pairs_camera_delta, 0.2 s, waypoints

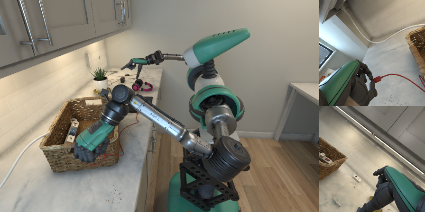R -195 -217 1170, -58 76 29, -79 -45 -42, 69, tips 15 -10 124, 15 104 124, 6 44 74, -10 40 66, -21 39 60. L -201 162 536, -5 90 44, 79 -23 57, 0, tips 17 -35 106, 19 -54 108, 6 -43 69, -10 -41 61, -21 -40 55. Base. Camera 1494, 1 -88 -47

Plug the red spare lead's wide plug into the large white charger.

R: position x=+0 y=+0 z=+0 grip=-1 thumb thumb_x=+0 thumb_y=+0 thumb_z=+0 index index_x=+0 index_y=-1 index_z=+1 middle middle_x=+0 middle_y=+0 middle_z=+0 ring ring_x=+0 ring_y=+0 ring_z=+0 little little_x=+0 little_y=+0 little_z=+0 | L: position x=+2 y=-5 z=+10 rotation rx=+0.1 ry=+0.1 rz=-0.1 thumb thumb_x=+0 thumb_y=-3 thumb_z=-2 index index_x=+1 index_y=+4 index_z=-2 middle middle_x=+0 middle_y=+0 middle_z=+0 ring ring_x=+0 ring_y=+0 ring_z=+0 little little_x=+0 little_y=+0 little_z=+0 | base forward=+2 left=+10 turn_left=+0.0
